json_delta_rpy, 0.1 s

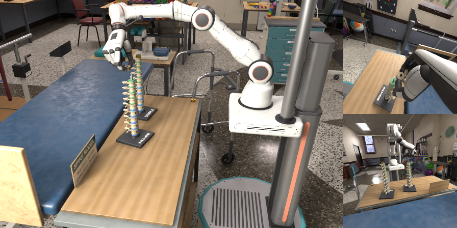R 677 102 393, -32 8 -94, 21 98 1, 15, tips 25 41 154, 25 91 156, 9 64 89, -14 61 79, -31 60 72. Base. Camera 254 1429 903, 14 -87 -48, -99 -16 0

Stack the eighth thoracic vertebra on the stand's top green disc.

{"arm": {"position": {"x": -3.9, "y": 0.8, "z": -3.8}, "grip": 0.00}}
